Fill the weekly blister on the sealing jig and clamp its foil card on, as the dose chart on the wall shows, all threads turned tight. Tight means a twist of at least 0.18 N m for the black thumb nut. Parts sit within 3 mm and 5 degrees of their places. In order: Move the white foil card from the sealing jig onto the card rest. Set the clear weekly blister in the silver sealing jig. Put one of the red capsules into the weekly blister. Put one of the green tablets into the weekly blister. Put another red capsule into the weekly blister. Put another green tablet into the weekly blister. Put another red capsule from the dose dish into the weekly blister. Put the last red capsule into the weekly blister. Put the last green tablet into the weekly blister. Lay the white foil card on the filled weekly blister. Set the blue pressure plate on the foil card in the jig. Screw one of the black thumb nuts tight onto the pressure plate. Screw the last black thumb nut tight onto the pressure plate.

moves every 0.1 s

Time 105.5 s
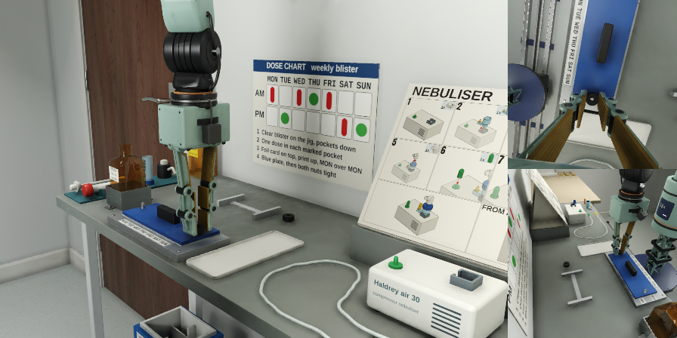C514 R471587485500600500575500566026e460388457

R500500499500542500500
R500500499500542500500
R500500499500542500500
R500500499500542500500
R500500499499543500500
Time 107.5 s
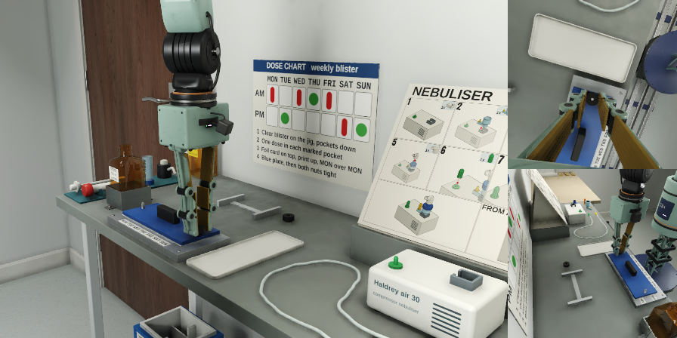C514 R471587485500600500436500423026e460388458

R500500500501542501500
R499500500501542501500
R500500500500542499500
R500500500498533499510
R500500500500517501509
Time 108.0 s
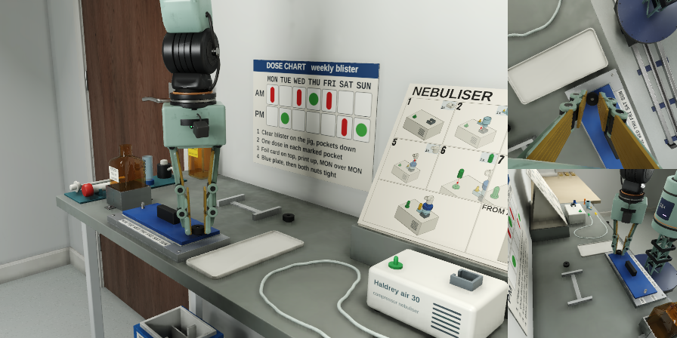C514 R471587485500600499401500487026e459389458

hold
hold
R500500500501490500500
R500500500501474500500
R500500500500462500500
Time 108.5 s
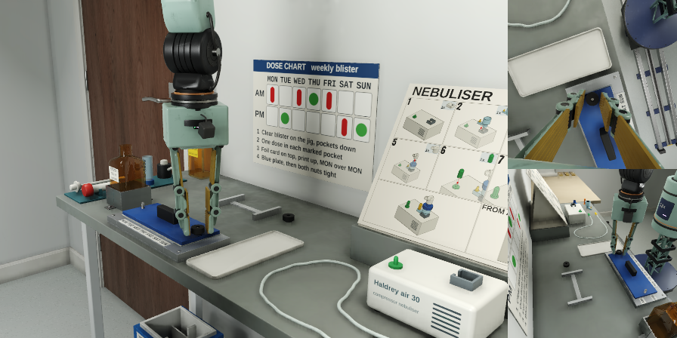C514 R471587485500600500406500466035e460388457

R500500500500457500500
R500500500500457500500
R500500500500458500500
R500500500500458499500
R500500500500458499500
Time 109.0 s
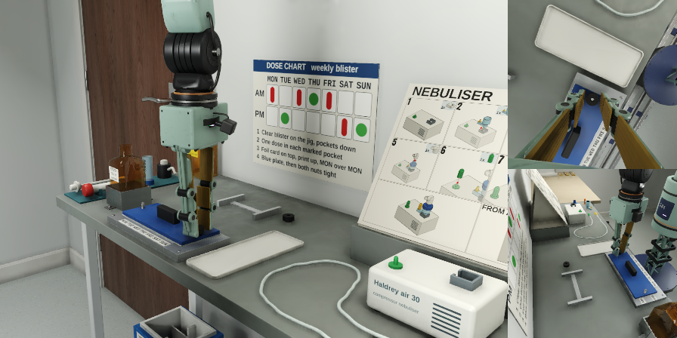C514 R471587485500600500456500410035e460388457

R500500500500457500500
R500500500500458500500
R500500500500458500500
R499500500500458500500
R500500500500458500500
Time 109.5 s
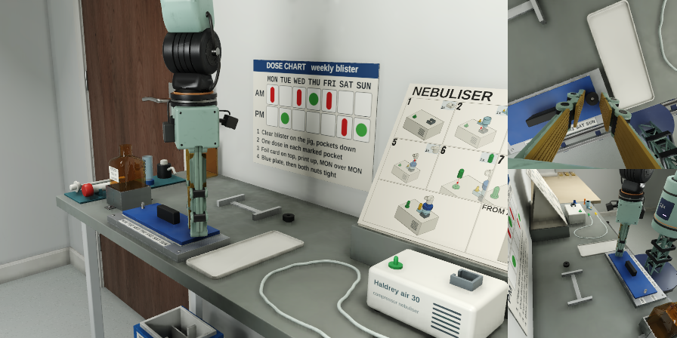C514 R471587485500600500531500405035e460388457

R500500500500458500500
R500500500500458500500
R500500500500458500500
R500500500500458500500
R500500500500458500500
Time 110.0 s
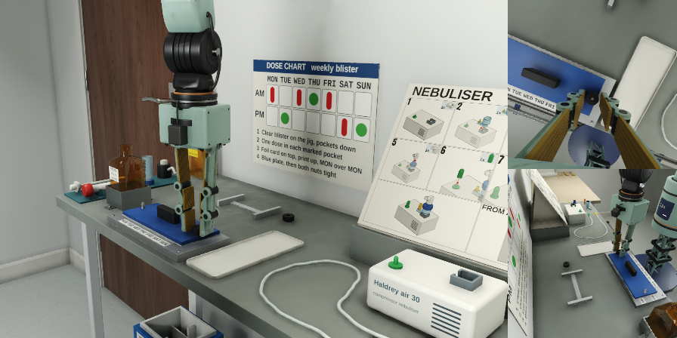C514 R471587485500600500584500446035e460388457

R500500500500458499500
R500500500500458499500
R500500500500458500500
R501500500500458500500
R500500500500458500500
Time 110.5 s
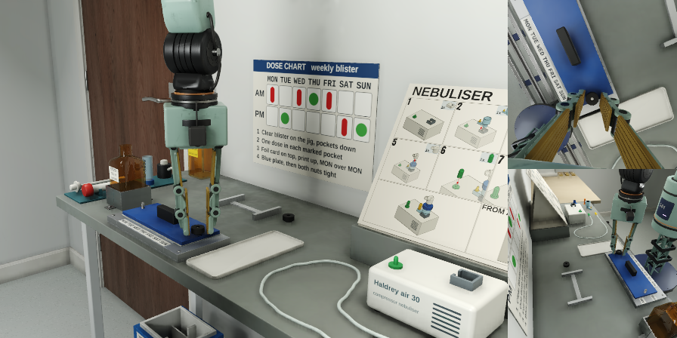C514 R471587485500600500596500527035e460389457

R499500500500458500500
R500500500500458500500
R501500500500457500500
R500500500500457500500
R500500500500458500500
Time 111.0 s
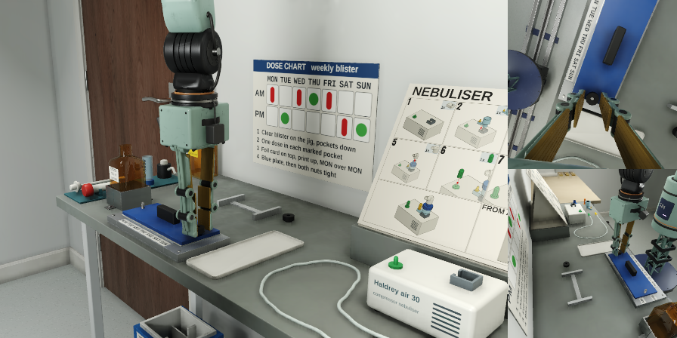C514 R471587485500600500551500586035e460389457

R500500500500458499500
R500500500500458499500
R500500500500458500500
R500500500500470500500
hold
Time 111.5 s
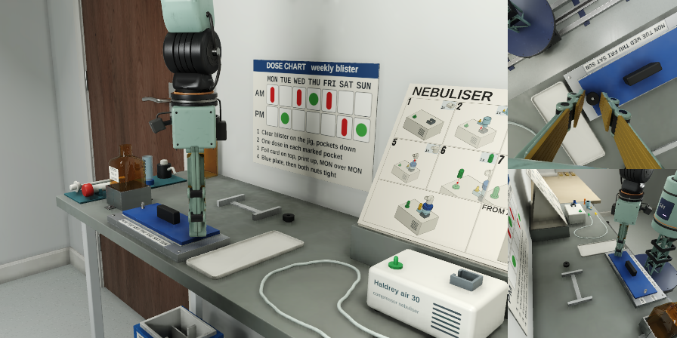C514 R471587485500600500488500599035e460388457

R499500500500498500500
R500500500
hold
R500500500500500500486
hold
R500500500
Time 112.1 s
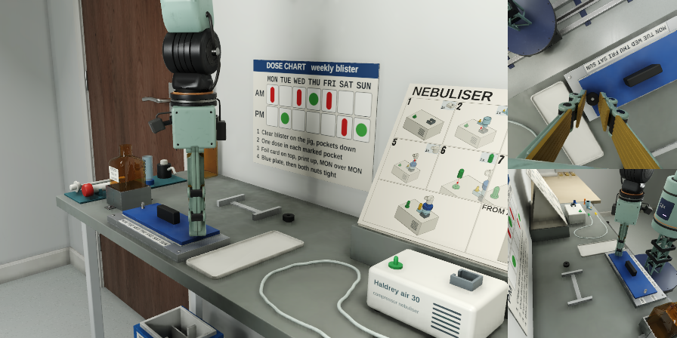C514 R471587485500600500488500599026e460388458

hold
R500500500500501500500
R500500500500512500500
R500500500500529500495
R500500500500539500500
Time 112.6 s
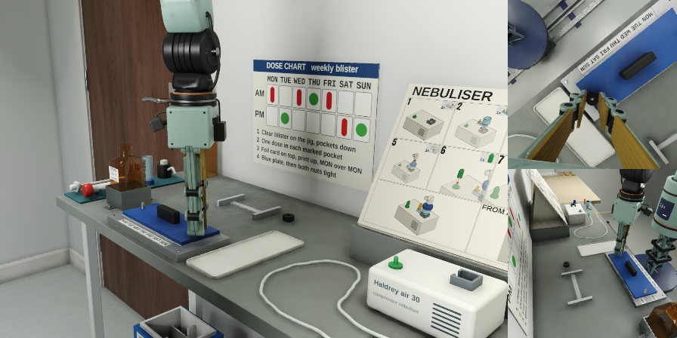C514 R471587485500600500515500599026e460388458

R500500500500542500500
R500500500500542500500
R500500500500542501500
R500500500500542501500
R500500500500542500500
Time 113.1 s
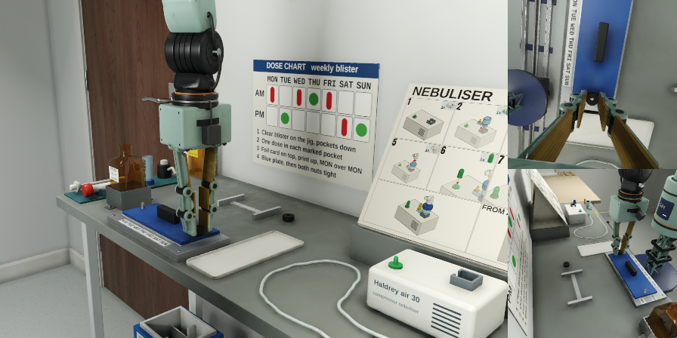C514 R471587485499600501574500567026e460389457

R500500500499542499500
R500500500500542500500
R500500500501542501500
R500500500501542500500
R500500500499542500500
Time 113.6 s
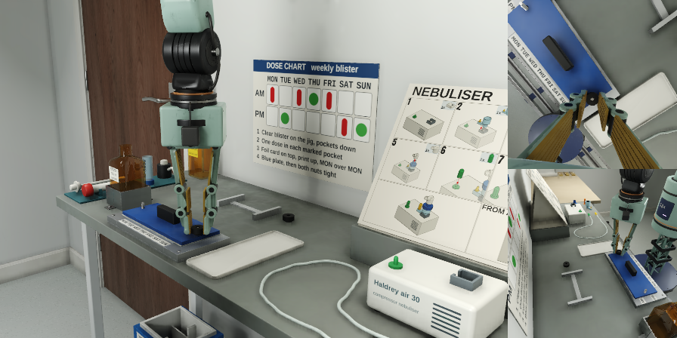C514 R471587485500600501600500490026e460388457

R500500500500542500500
R500500500500542501500
R500500500500542501500
R500500500500542500500
R500500500500542500500
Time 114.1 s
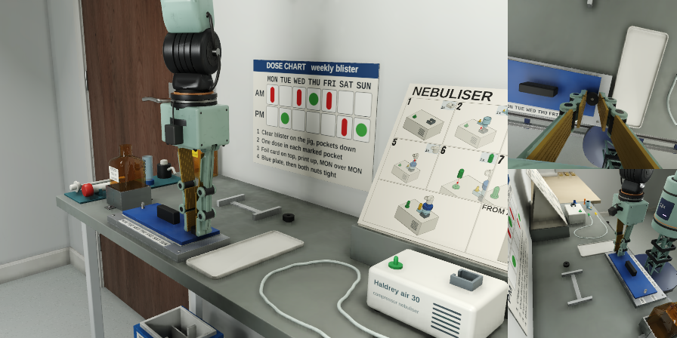C514 R471587485501600500566500424026e460389458

R500500500500542500500
R500500500500542501500
R500500500500542500500
R500500500500542500500
R500500500500542500500
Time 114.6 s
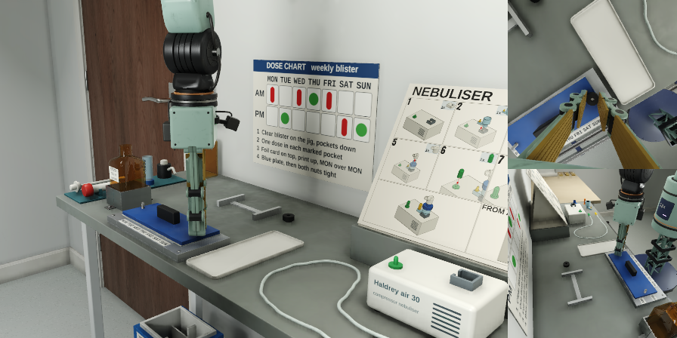C514 R471587485500600500495500400026e460389458

R500500500500542500500
R500500500500542500500
R500500500500542500500
R500500500500542500500
R500500500500542500500
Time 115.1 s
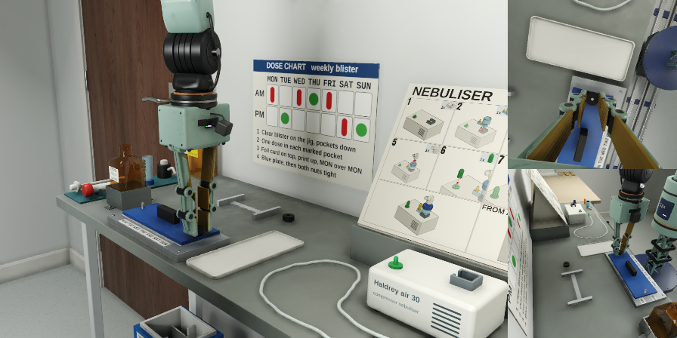C514 R471587485500600500427500432026e460389458

R500500500500542500500
R500500500500542500500
R500500500500540500510
R500500500500527500509
hold
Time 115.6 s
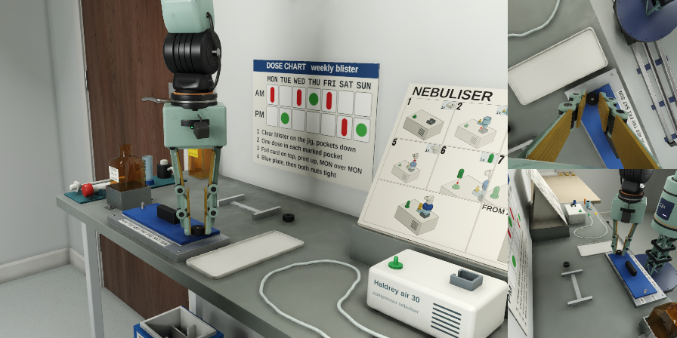C514 R471587485500600500401500487033e460389458

hold
hold
hold
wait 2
R500500500500483500500
R500500500500467500500
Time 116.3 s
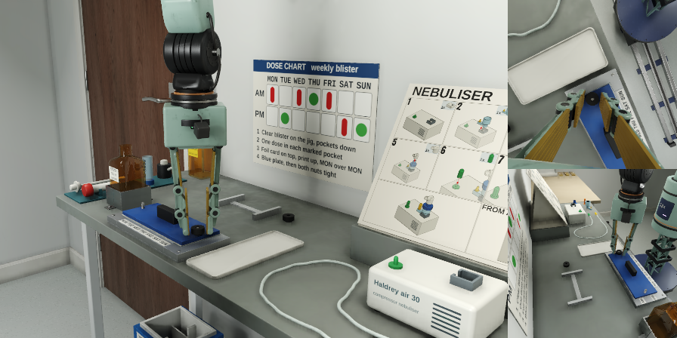C514 R471587485500600500402500478035e460389458

R500500500500459500500
R500500500500458500500
R500500500500458500500
R500500500500458500500
R500500500500458500500
